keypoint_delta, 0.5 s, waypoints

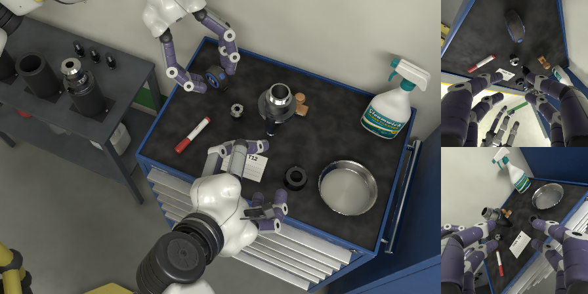R 74 825 330, 47 57 68, 35 59 -73, 92, tips 29 -59 235, 29 59 234, -29 59 234, -29 -59 234. L -31 845 617, 48 76 -43, 85 -30 42, 58, tips 29 42 235, 29 -42 234, -29 -42 234, -29 42 234. Camera 1987, -1 90 43, 100 1 0

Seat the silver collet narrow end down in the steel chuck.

R508561526467494511557424527t500500500i500500500m500500500r500500500 L593529460401579591392531573t500500500i500499500m500500500r500501500
